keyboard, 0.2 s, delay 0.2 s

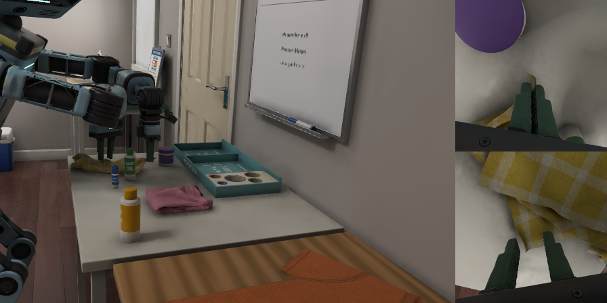R -408 441 1439, -3 100 -2, -56 -3 -83, 30. L -240 423 1391, 1 100 -1, 37 -2 -93, 3. Base. Camera 1248, 2 26 96, 100 -7 0

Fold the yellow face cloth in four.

L> x3
